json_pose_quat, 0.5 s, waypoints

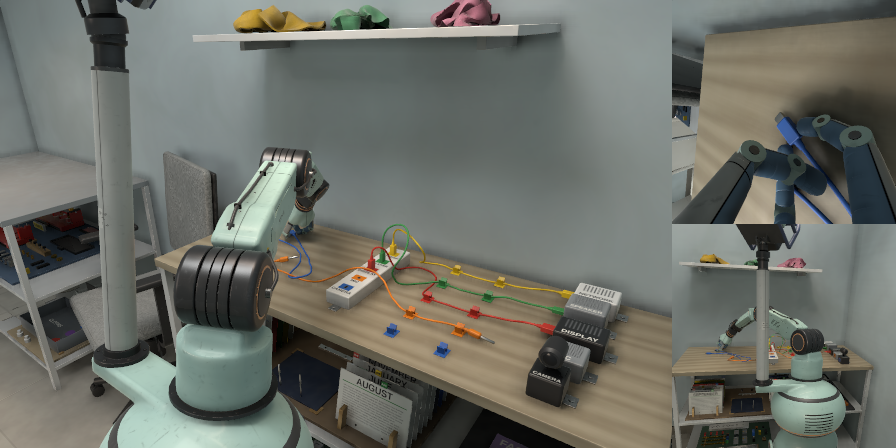R 630 487 21, 25 60 -76, -29 -70 -65, 33, tips 0 28 103, 19 13 145, -18 12 146. Base. Camera -431 -518 622, 73 57 -37, 60 -80 -3
{"arm": {"position": [0.630, 0.487, 0.021], "rotation": [0.338, -0.920, 0.185, -0.068], "gripper": 0.033, "thumb": [0.000, 0.028, 0.103], "index": [0.019, 0.013, 0.145], "middle": [-0.018, 0.012, 0.146]}, "base": [0.000, 0.000, 0.000]}

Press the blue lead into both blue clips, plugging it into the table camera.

{"arm": {"position": [0.633, 0.491, 0.023], "rotation": [0.332, -0.906, 0.248, -0.091], "index": [0.020, 0.010, 0.146], "middle": [-0.021, 0.011, 0.146]}}
